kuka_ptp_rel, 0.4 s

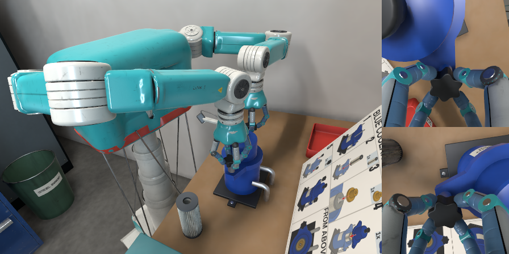R joints 104 22 -91 85 105 -74 27, 427 20 184, 0 0 -100, 59 81 0, 30, tips 0 -22 123, 23 0 123, 0 21 122, -22 0 123. L joints 69 54 -57 122 -93 98 -64, 376 189 185, -1 0 -100, -80 -60 1, 30, tips 0 22 122, 23 0 122, 0 -21 122, -23 0 122. Torso joints 426. Base. Camera 713 -342 596, -64 54 -54, 69 71 -12

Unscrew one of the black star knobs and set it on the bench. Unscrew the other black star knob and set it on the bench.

R: PTP_REL {A1 -2.41, A2 -0.03, A3 3.16, A4 -0.01, A5 -2.84, A6 -2.62, A7 -48.70}
R: GRIP(15.3)
L: PTP_REL {A1 -0.75, A2 -0.29, A3 0.95, A4 -0.02, A5 -0.24, A6 0.65, A7 49.31}
L: GRIP(15.0)
